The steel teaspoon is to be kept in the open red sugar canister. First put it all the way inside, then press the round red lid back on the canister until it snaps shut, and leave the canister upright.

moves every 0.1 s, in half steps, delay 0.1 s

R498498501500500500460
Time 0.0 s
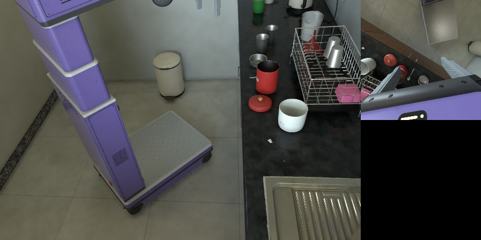C543 R512656589500600500438500578110e541614665

R506500501500500500460
R517506502500500500460
R537524504
R556550506500500500460
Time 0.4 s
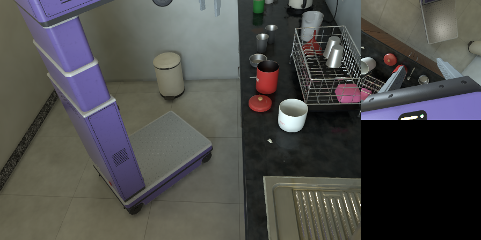C543 R515657589500600500438500578076e542615665

R565568507502504496464
R569576509503510490500
R570578508503516482500e506522521
R573578508506522475500e501504520
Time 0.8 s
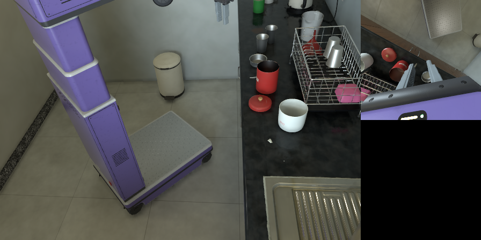C543 R530673591504600502442501582034e546625670

R573578508507526474500e503512513
R573580508507526474500
R570580508507526474500
R569578506506526472500
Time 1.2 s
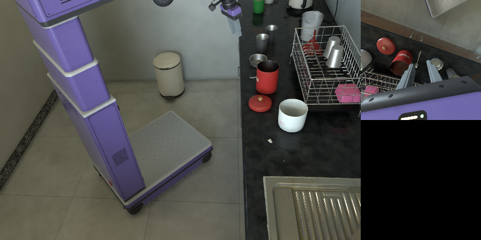C543 R547692593524597505460505591034e547629673

R569580506506526472500
R569580506506526472500
R565582505507526474500
R564582503507526474500
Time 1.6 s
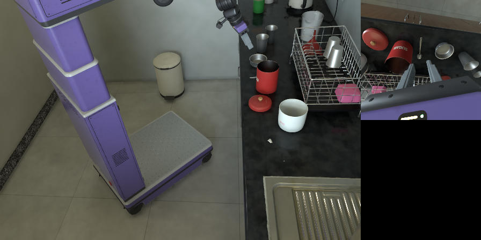C543 R562711594544590503480506598034e548636675

R561584503506526472500
R557586504506526472500
R540588502505522478500
R520588499503518482500
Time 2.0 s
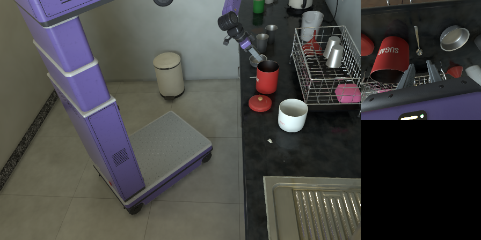C543 R576731595560580498500502600034e550646675

R506574498502512486500e505558491
R500550497501508492500
R499526498
hold
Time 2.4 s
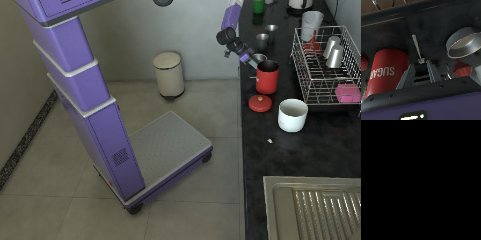C543 R577745595566574494508500600034e550657674

hold
hold
R498498501
R498502501
R498512501
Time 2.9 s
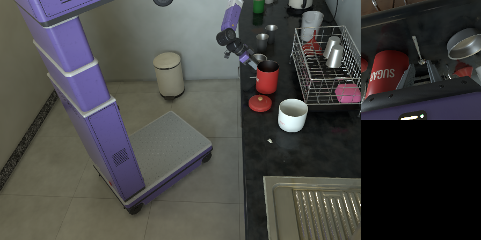C543 R577746595566575494508500600034e550658674

R500526500502500499500
R500538500
R498544501
R498534501
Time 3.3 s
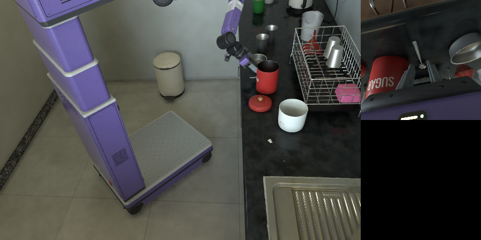C543 R577752595567574495508499600034e550662672

R498522501
R497510500
hold
hold
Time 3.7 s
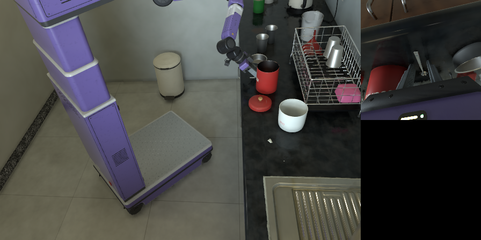C543 R577758595567574495508500600033e550666671

R497502500500500500467
hold
hold
hold
hold
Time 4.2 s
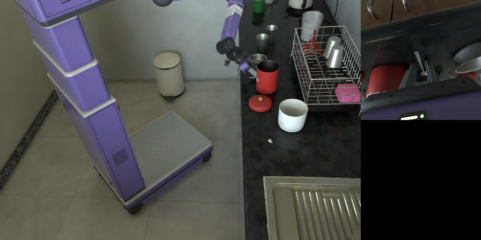C543 R577758595567574494509500600016e550666671

hold
hold
hold
R499488498
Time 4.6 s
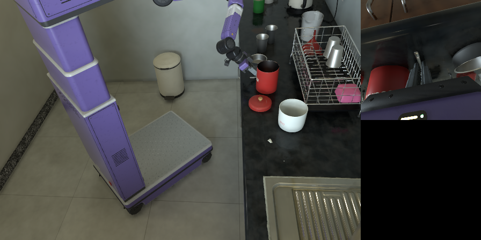C543 R577758595567574495508500600006e550666671

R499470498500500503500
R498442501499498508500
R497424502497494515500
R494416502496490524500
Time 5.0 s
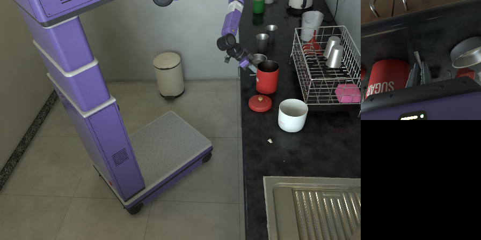C543 R577751595565576495508500600006e550661673

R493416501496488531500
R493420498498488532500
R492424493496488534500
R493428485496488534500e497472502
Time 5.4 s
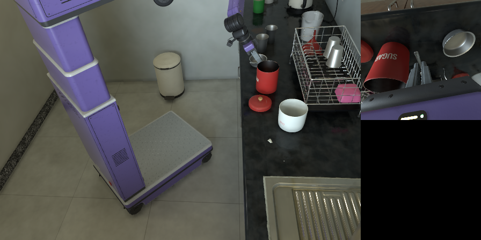C543 R576733595548588497499504600005e549647678

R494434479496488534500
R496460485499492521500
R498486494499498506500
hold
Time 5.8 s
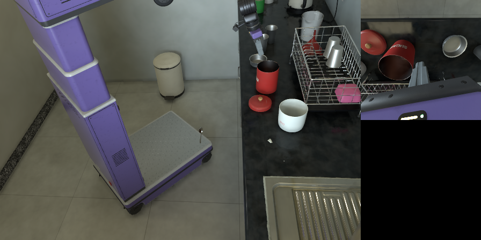C543 R575720592527596498490505599000e549642677

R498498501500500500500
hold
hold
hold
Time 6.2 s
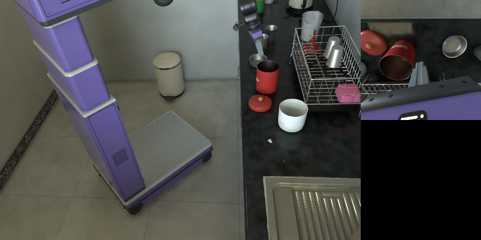C543 R575720592527596498490505599000e549642677

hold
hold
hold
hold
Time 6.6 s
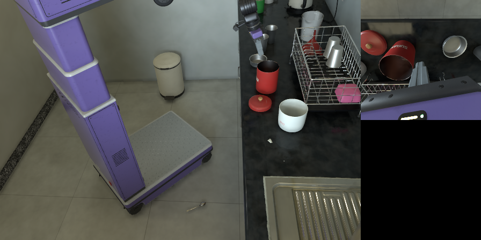C543 R575721592527596498490505599000e549642677

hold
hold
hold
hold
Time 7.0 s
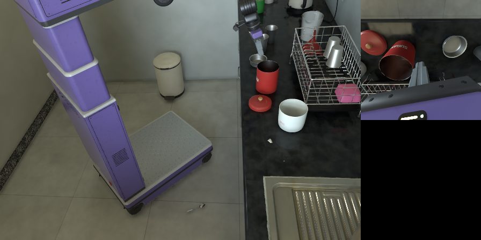C543 R575721592527596498490505599000e549642677

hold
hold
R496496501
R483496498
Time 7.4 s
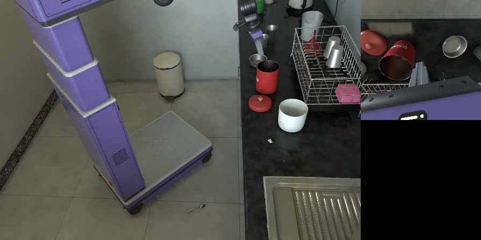C543 R575721592527596498490505599000e549642677

R465496497
R436496497
R412496496498496501500
R399498489494486505500
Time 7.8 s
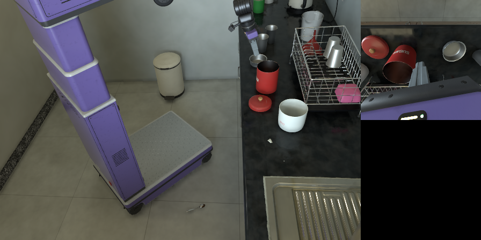C543 R567720591527596498490505599000e549641677

R394500485490476510540
R391506482489472512540
R391512479489470512540
R395516474489468512540
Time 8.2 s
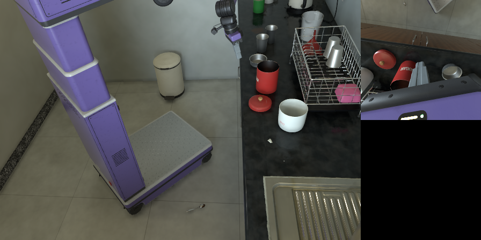C543 R544721588522597495474511596001e549642673

R397520470487470513540
R399526466487470513540
R403532462487468513540
R407538457487470513529e500558436
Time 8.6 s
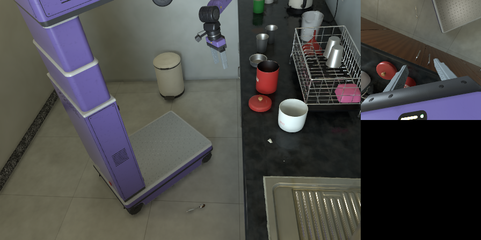C543 R521726582515598491451516586081e550648662

R411546456487470510500e495568435
R419552452487470510500e489566435
R425558450486470511500e483570440
R430564451487468513500
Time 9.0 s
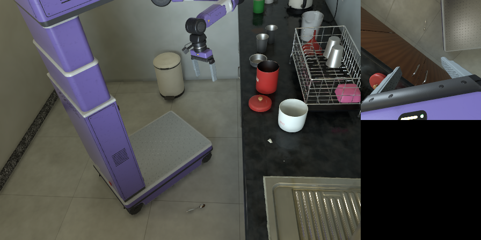C543 R501737571510598484431518570110e549662647

R437568450487468513500
R443574451486470511500
R450580453486470511500
R457584455486470511500
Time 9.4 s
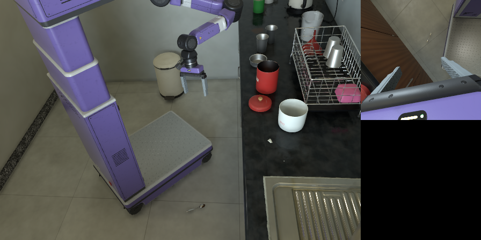C543 R487753560506597477415517549110e543680636

R462588456487470510500
R469590458486470508500
R474594462485470510500
R481596467486470511500
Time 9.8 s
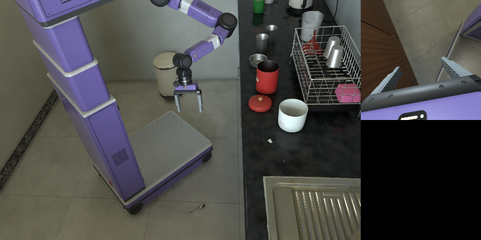C543 R478773550505595469404513526110e534699632

R484596470486470511500
R487598474485470510500
R491600476485470510500
R495602481487474510500
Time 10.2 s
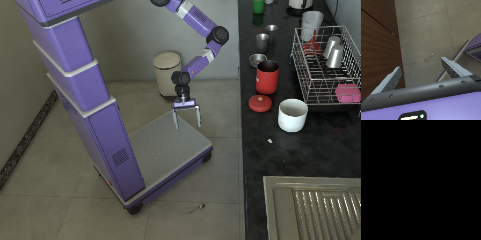C543 R474795543505592461400506502110e522718636

R496602485491478507500e446552515
R500598490e454536501
R502590493497496500500e472514481
R505566496e490496472
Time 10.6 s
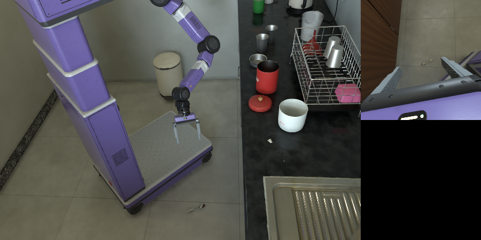C543 R472818540506590456401500486110e510729639

R504540499e500490474
R503518500e502492486
hold
hold
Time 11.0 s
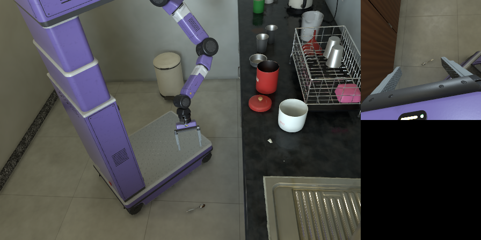C543 R473829539507589455401500486110e508728634

hold
hold
hold
R500496500
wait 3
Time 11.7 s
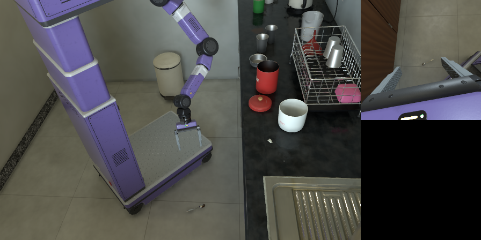C543 R473829539507589455401500486110e508728634

R498500501
R498504501e500506500
R500510500e502512499
R500516500e502520499
R500522500e500526500
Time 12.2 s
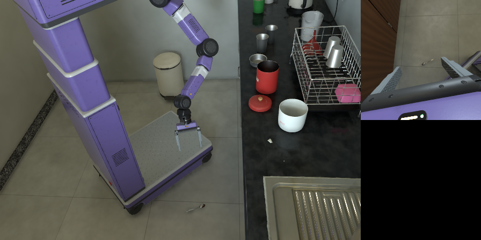C543 R473831539507589455401500486110e508730633

R498528501e500532500
R500534500e500538500
R500540500e500542500
R500546500e497544500
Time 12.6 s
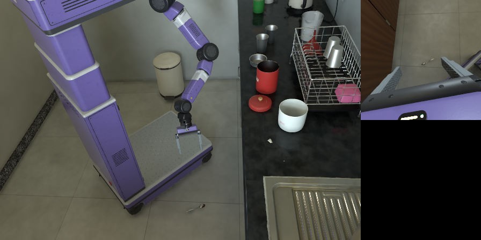C543 R473839539507589455401500486110e508737634

R498550501e494544499
R498544501e497542500
R497538500e500540500
R499536498e500540500
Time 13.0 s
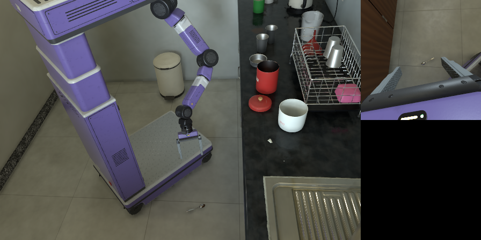C543 R473849539507589455401500486110e508746633

R500536500e500540500
R500538500e500540500
R500540500e500540500
R498538501e501540502
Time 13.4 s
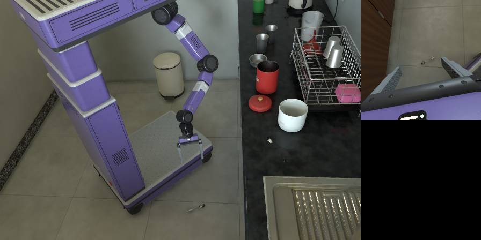C543 R473858539507589455401500486110e508755633

R498538501e501540502
R500540500e500542500
R500538500e500542500
R500538500e500540500
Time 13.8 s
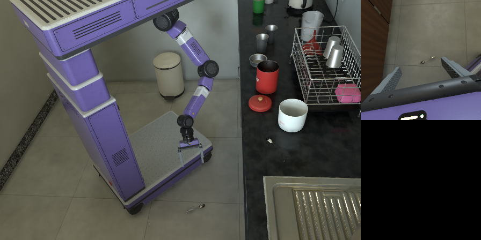C543 R473868539507589455401500486110e508765633

R500538500e500540500
R498538501e500540500
R498536501e501540502
R500538500e500540500
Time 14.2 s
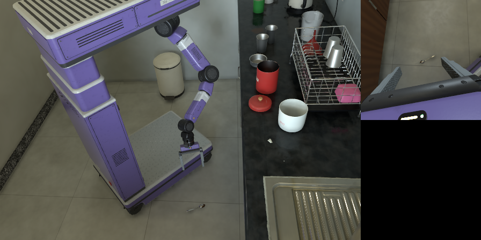C543 R473877539507589455401500486110e507774633

R500538500e500540500
R500538500e500540500
R500536500e500540500
R500538500e500540500
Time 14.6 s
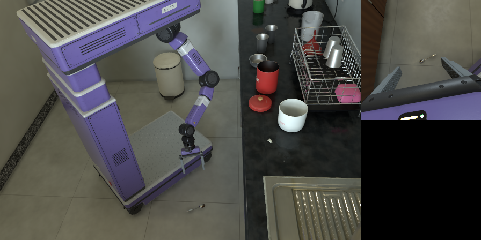C543 R473886539507589455401500486110e508783633

R500538500e500540500
R498536501e500540500
R497538500e500540500
R500540500e500540500
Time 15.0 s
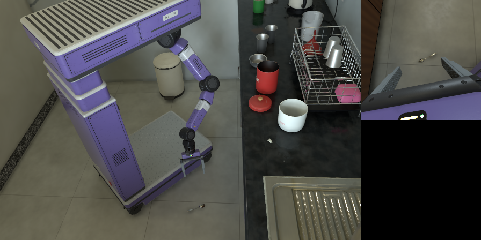C543 R473895539507589455401500486110e508792634

R500536500e500540500
R500536500e500538500
R500538500e500538500
R500538500e500538500
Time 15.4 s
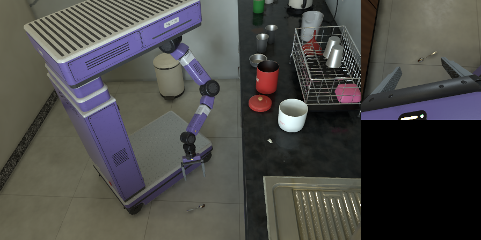C543 R473904539507589455401500486110e507801633

R500536500e500538500
R500534500e501538502
R500534500e501538502
R500536500e500538500
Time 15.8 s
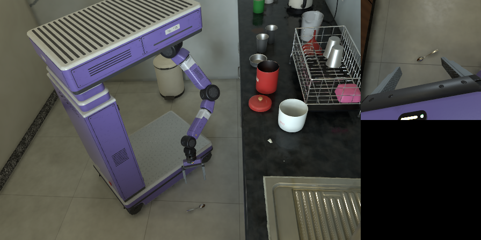C543 R473912539507589455401500486110e508809633

R500536500e500538500
R498536501e500538500
R498536501e500538500
R500536500e502538499
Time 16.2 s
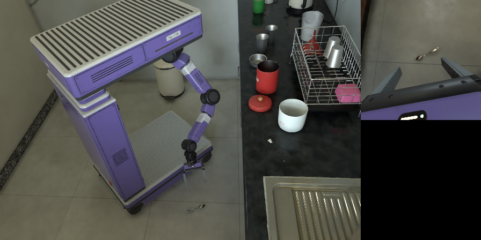C543 R473921539507589455401500486110e508818633

R500530500e506538501
R500524500e507534502
R502518499e503524500
R502512499e500512500
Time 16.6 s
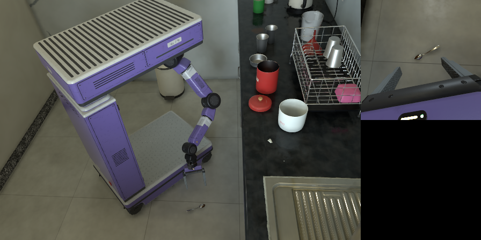C543 R473928539507589455401500486110e508826634

Re500506500
hold
hold
hold
R498504501
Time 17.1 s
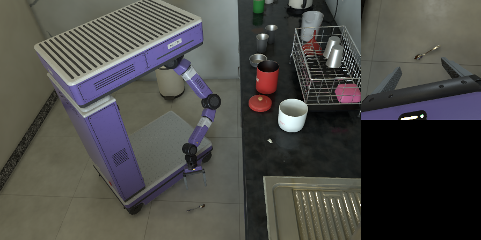C543 R473929539507589455401500486110e509828634

R498512501e500512500
R500516500e502518499
R500510500e503512500
Re500502500
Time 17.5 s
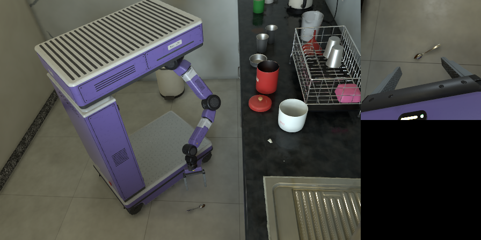C543 R473931539507589455401500486110e508831633

R500498500
hold
hold
R494508489498504501500
